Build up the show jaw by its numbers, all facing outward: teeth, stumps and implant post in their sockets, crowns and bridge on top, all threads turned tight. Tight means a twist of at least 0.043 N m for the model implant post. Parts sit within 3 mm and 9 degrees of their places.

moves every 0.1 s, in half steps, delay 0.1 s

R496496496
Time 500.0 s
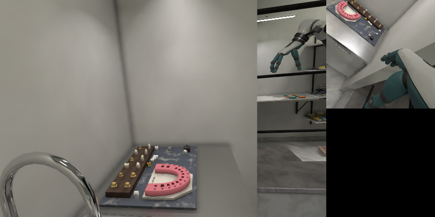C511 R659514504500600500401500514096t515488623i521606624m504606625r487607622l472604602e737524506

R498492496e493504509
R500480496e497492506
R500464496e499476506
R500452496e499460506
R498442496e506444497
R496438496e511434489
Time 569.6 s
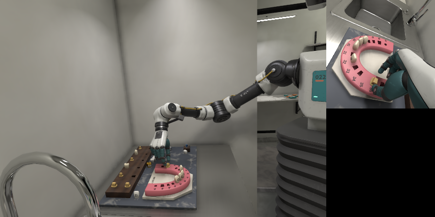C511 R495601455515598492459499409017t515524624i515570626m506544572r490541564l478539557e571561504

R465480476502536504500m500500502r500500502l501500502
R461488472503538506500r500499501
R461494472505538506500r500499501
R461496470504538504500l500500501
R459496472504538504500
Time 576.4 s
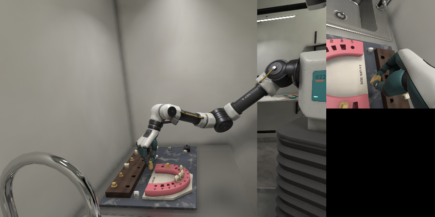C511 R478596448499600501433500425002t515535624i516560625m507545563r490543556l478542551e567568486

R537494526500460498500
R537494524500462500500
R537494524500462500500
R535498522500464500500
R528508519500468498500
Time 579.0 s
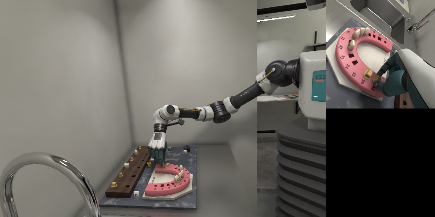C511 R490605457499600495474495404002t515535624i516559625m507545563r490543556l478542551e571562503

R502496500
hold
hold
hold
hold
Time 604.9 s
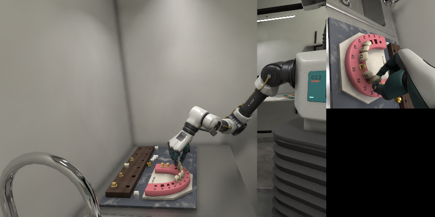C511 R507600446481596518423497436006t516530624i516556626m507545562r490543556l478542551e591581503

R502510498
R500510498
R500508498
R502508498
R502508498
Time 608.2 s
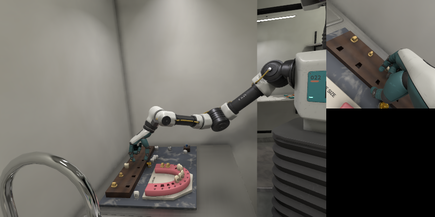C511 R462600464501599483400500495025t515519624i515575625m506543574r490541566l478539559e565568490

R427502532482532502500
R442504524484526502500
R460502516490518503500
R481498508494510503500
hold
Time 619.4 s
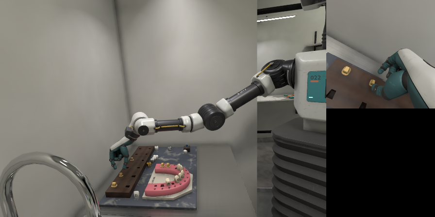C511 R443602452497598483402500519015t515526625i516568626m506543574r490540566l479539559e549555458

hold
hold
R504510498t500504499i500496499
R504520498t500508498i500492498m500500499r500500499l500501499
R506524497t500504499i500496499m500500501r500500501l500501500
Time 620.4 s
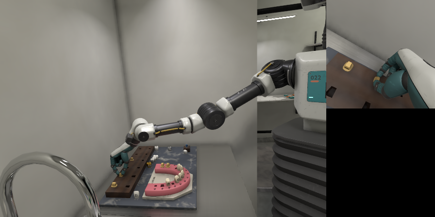C511 R442608451497598483402500518000t516535622i516557623m506543571r490540563l479540556e549553456

Rt499492502i498510502m500500502
Rt500502501i500499501m500500501r500500501l500499502
Rt500506500r500500501
Ri500495500
Rt500506500i501494500
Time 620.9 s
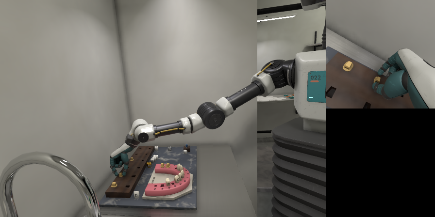C511 R442609451497598483402500518007t515531625i515564626m506543574r490540566l478539559e548553456

Ri501494500
Rt500499500i501494500
Ri500495500
Rt500506498i500495498l501500499
Rt501513497i501493497m500500497r500500497l501501498
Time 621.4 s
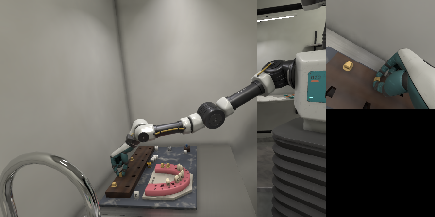C511 R442609451497598483402500518003t515533625i516557626m506543574r490540566l478539560e548553456

Rt502516496i502492496l501501497
R506490499t502513496i502491496m500500497r500500497
R506470499t501512496i502490496m500500497r500500497l501500497
R506446499500502500500i501489496m500500497r500500497
R514422496500514500500m500500497l500500498
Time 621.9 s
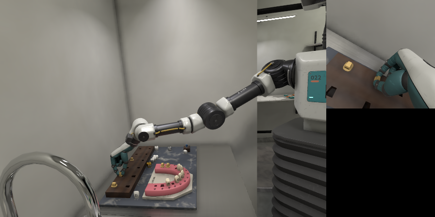C511 R443607451497599483402500518000t515536624i517558625m506543571r490540563l479540557e549554457

R527410487500528500500m500500497r500500497l500500498
R554424474500538500500
R576446461500540500500m500500497r500501497l500501498
R590472454500540500500
R593488452500540498500m500500497l500501498
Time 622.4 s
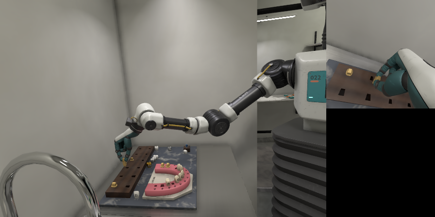C511 R452589447492598484409500541000t515536624i516558625m506544567r490540559l479540553e555564458

R597498449500540498500
R597500449500540498500m500501498r500501499l500501499
R595500449500540498500
R597498449500540498500
R595498449500540498500r499501499
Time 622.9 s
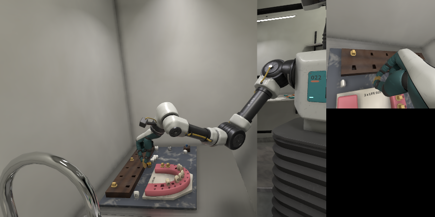C511 R475588435487598487429500570000t515536624i516558625m507545563r490541557l478541551e568576447

R595502449502540498500
R591516452502540498500
R582530455500536498500
R551540472500528498500
R523542487500520498500
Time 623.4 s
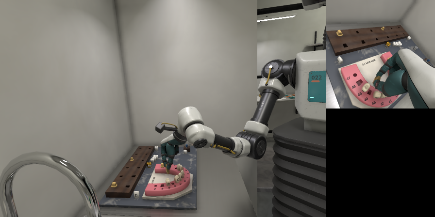C511 R499592422484598493459500591000t515536624i516558625m507545563r490542556l478542551e583582431

R506528497
R502510500
R502498500500500500500
R504496498
hold
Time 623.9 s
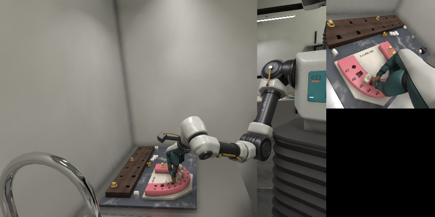C511 R500598422484598494466500594000t515536624i516558625m507545563r490542556l478542551e584582430

R502498496502502500500
R499500494504508502500
R499504494502508502500
R502506496
R504508500500502500500
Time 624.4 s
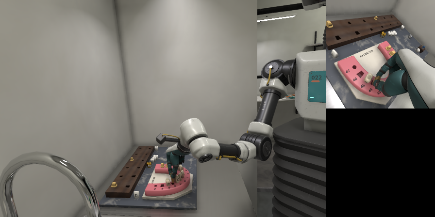C511 R500598421483599496469498595000t515536624i516558625m507545563r490542556l478542551e583582429

R504508500
R502508500
R502508500
R502508500
R504508500
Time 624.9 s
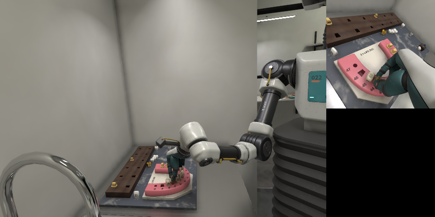C511 R500601421483599496470499595000t515536624i516558625m507545563r490542556l478542551e584582430

R504508500
R504508500
R502508498
R502508498
R502506500
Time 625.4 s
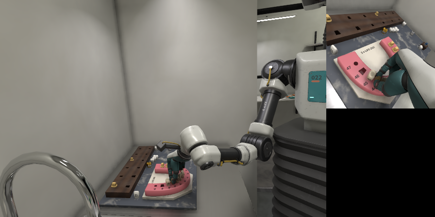C511 R500605421483599496470498595000t515536624i516558625m507545563r490542556l478542551e585583430

hold
R504496500
hold
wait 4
Rt502508497i502491497r500501500
Rt501503499i501497499
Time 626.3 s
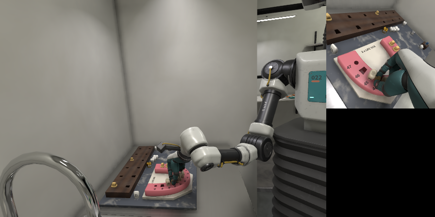C511 R500605421483599496470498595000t515536624i516558625m507545563r490542556l478542551e585583430

Rt500499500i500501500r500499500
Rt500497500i499503500r500499500
Rt500495500i499505500
hold
Rm500500502r500500501l500499501
Rm500499505r500498503l500498504
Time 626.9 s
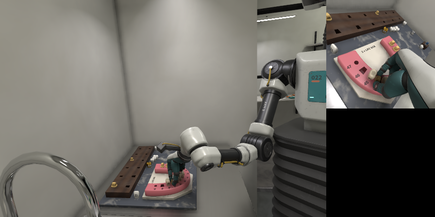C511 R500605421483599496470499595007t515531624i515562625m507545563r490542556l478542551e585583430

R502494500t500496500i500504500m500499504r500499506l500499503
R502476500500498500500t500495500i500504500m500499507r500499504l501499505
R500456504500494500500r500500503
R484446524502484498500m500500505r500500502l501499504
R465450550502474496500r500500502
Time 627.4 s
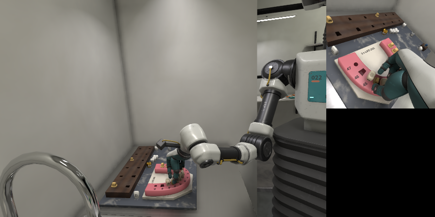C511 R500601421483599496468499595014t515526624i515567626m507543571r490540562l478540557e584582430

R448464572502466496500m500500502r500500502
R442482581502464496500r500500502l500500501
R441492585504464496500r500500502
R441494585504464496500
R439494585504464496500
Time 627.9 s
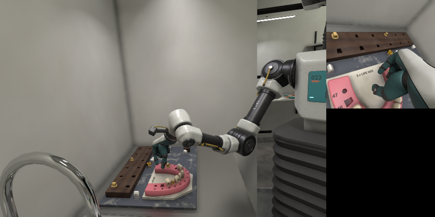C511 R487595439489599494443499582015t515526624i515568626m507543574r490540565l479539559e574582447

R439494585504464496500
R439496583504464498500
R441496585504464498500
R441496585504464498500
R441494583504466498500
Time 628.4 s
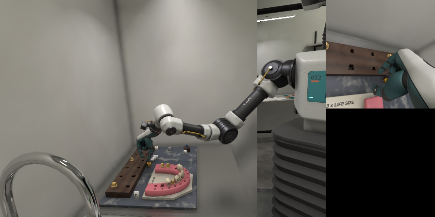C511 R470595461496600495420500559015t515526624i515568626m507543574r490540566l479539559e565575470

R439496583504466500500
R439498583506464499500
R444506579506466499500
R449516570504468500500
R469528546504474500500
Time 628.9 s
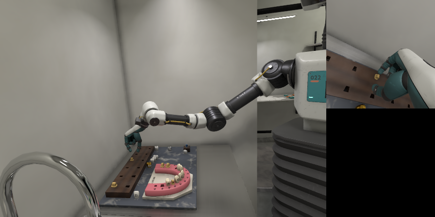C511 R454595482500600498405500532015t515526624i515568626m507543574r490540566l479539559e557563481

R488534521504482502500
R500526502502490502500
hold
hold
hold
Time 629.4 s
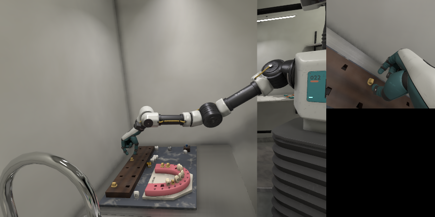C511 R449602489500600500402500517015t515526624i515568626m507543574r490540566l479539559e554559480

hold
R504508498t501502500i500497499
R504520498t501506499i501493498m500500499r500500499l500500499
R504524498t500501500i500498500m499500501r500500501l501500500
R504520498t500504499i500496499m500500499r500500499l500500499
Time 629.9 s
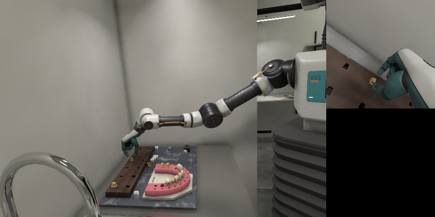C511 R449605489500600500402500518010t515529624i516564624m507543573r490540565l478539559e554559480

R504514498t500507498i500493498m500500497r500500497l501500497
R504510500t500500501i499500500m500501500r500501500l500500501
Rt500502500i500498500m500501500r500501500l501500500
R506498499t500497501i500504501m500500503r500500502l500500502
Rt500497501i500503501
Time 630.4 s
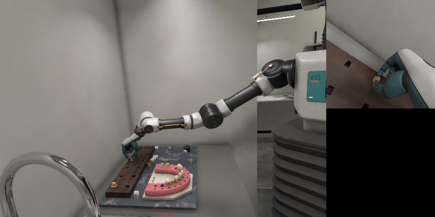C511 R449609488500600500402500518006t515532624i516561624m507544573r490541565l479539559e554560478

Rt500502501i500499501
Rt500504501i500499501r500500501
Rt500506500i500496500
Rt500506500i500495500
Rt500506500
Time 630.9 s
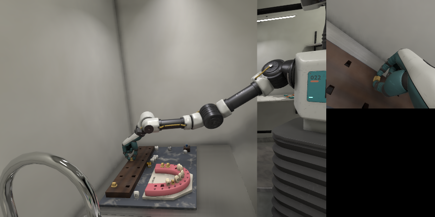C511 R449609488500600500402500518003t515534625i516561625m507543574r490540566l479539559e554560478

Rt500500499i501495500
Rt500504498i500497499
Rt500508497i501493498m500500498r500500498l500500499
Rt501514496i501491496m500500497r500500497l501500497
Rt501513496
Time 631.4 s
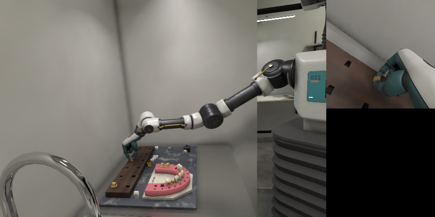C511 R449609489500600500402500518000t515535624i516558626m507543574r490540565l479539559e554560478

R504482498i502490496m500500497r500500497
R504460498m500500497r500500497l501500497
R512442499500492500500m500500497
R527438493500480500500t501511497m500500497r500500497
R545440489500468500500m500500497r500500497l500500498
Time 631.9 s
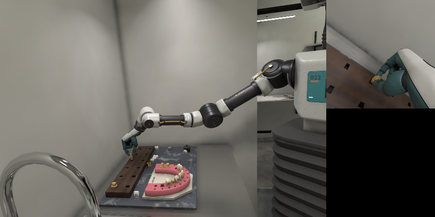C511 R450601488500600500401500514000t515537624i516558625m507543569r490540561l480539555e555560481

R557446484500462500500
R559454484500464500500t502511497m500500497r500501497l500501498
R550462482500470498500
R537472486498478498500
Rm500501498r499501499l500501499
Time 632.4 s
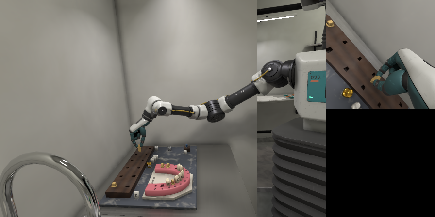C511 R462590484500600501401500485000t515537625i516558625m507544565r491541557l479540552e564559501

R506494497500496500500
hold
Rm500501499r500502499l500501499
B500501499
B504505491
